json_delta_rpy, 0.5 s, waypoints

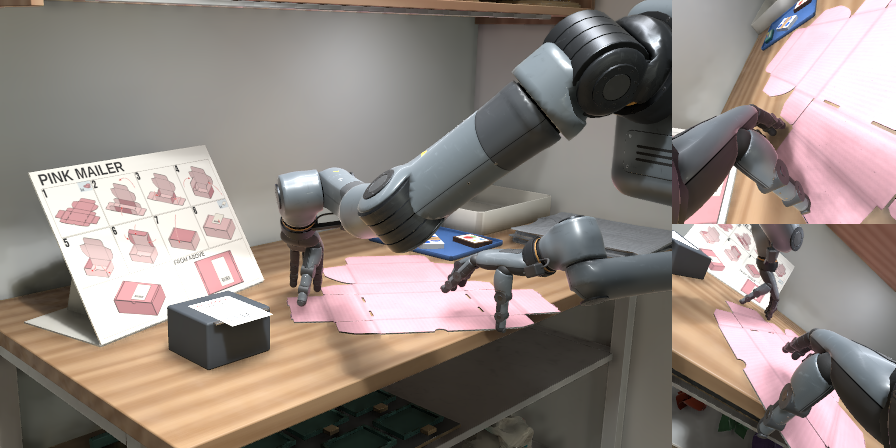R 427 106 840, 34 15 -93, 89 26 37, 96, tips 17 -13 122, 29 106 123, 6 107 125, -18 107 121. L 654 319 825, -3 11 -99, -83 55 8, 96, tips 17 13 122, 29 -106 123, 6 -107 125, -18 -107 121. Base. Camera -636 923 1292, 87 -44 -23, -45 -89 1

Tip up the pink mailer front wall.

{"right": {"position": {"x": 9.5, "y": -21.9, "z": -9.2}, "rotation": {"roll": 0.1, "pitch": 0.0, "yaw": 0.1}, "thumb": {"thumb_x": -0.1, "thumb_y": 0.1, "thumb_z": 0.0}, "index": {"index_x": 0.0, "index_y": -0.1, "index_z": 0.0}, "middle": {"middle_x": 0.0, "middle_y": -0.1, "middle_z": 0.0}, "ring": {"ring_x": 0.0, "ring_y": -0.1, "ring_z": 0.0}}, "left": {"position": {"x": -23.0, "y": -4.9, "z": -8.6}, "rotation": {"roll": -0.1, "pitch": 0.0, "yaw": 3.4}}, "base": {"forward": -0.1, "left": 0.0, "turn_left": 0.0}}
